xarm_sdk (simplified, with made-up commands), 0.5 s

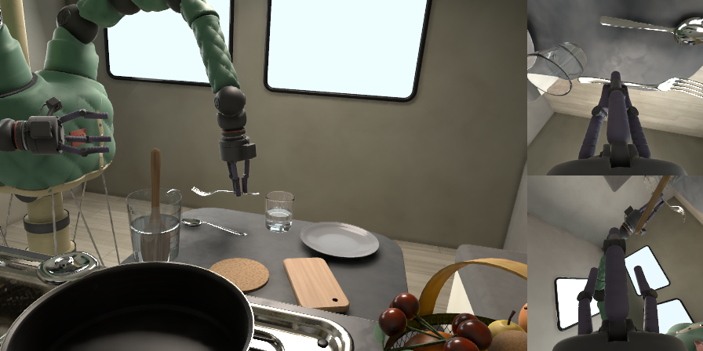R 360 -189 271, 87 50 0, -4 8 -100, 72. L 608 38 96, 13 1 -99, -84 -53 -12, 16. Camera 897 -958 472, -21 93 -30, 97 23 5
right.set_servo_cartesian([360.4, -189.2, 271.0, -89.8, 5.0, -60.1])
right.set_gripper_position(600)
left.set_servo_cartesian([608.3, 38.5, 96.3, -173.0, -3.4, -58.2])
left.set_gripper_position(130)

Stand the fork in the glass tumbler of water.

right.set_servo_cartesian([360.3, -189.2, 271.0, -89.8, 5.0, -60.1])
left.set_servo_cartesian([669.3, 46.4, 169.4, -153.7, -13.1, -55.8])
left.set_gripper_position(0)
